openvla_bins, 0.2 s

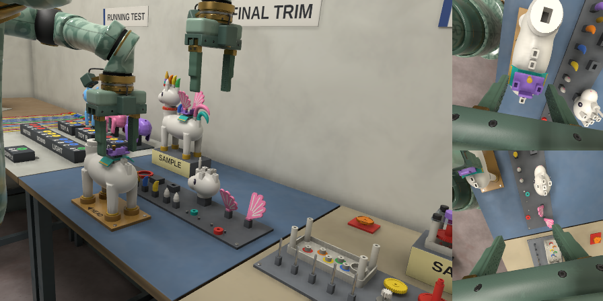R -30 -130 690, -8 96 26, 68 -14 72, 76. L -229 -6 729, -8 96 25, 67 -14 73, 60. Base. Camera 355, 8 -96 -25

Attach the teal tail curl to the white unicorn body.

128 128 128 128 128 128 177 128 127 128 128 128 128 139 128 128 128
